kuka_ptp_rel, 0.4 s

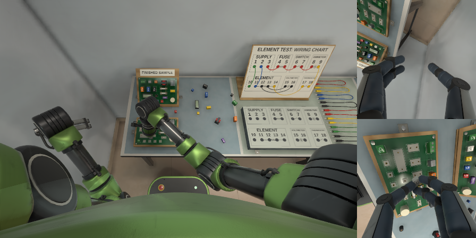R joints -46 15 85 20 -110 53, 412 137 39, 31 5 -95, 95 -6 30, 0, tips 0 -10 145, 12 13 147, -12 -2 143. L joints 34 -13 141 -25 -100 -105, 355 420 198, 42 -3 -91, -33 93 -18, 48, tips 0 33 145, 12 -32 147, -12 -32 147. Torso joints 667. Base. Head 0 65. Camera 93 1 851, 42 0 -91, 0 -100 0

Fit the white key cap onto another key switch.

R: PTP_REL {A1 -4.83, A2 5.91, A3 -12.81, A4 4.98, A5 7.82, A6 22.92}
L: PTP_REL {A1 -0.13, A2 -0.06, A3 0.10, A4 -0.09, A5 -0.05, A6 0.07}
